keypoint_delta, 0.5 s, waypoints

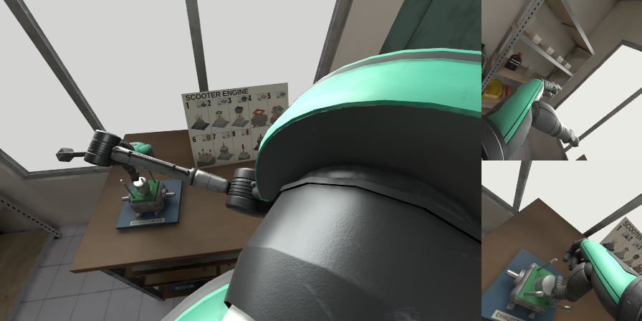R -319 491 406, 0 100 0, -11 0 99, 20, tips 17 23 106, 17 71 107, 7 44 72, -10 40 62, -22 40 56. L -551 125 -159, -6 9 99, 99 14 5, 96, tips 15 12 123, 21 -106 124, 4 -106 125, -13 -107 122, -28 -104 102. Base. Head -54 48. Camera 644, 0 74 67, 100 0 0

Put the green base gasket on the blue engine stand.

R500499500500501495499501504t500500500i500501500m500500502r500501508l501499503 L500500500 B500500500
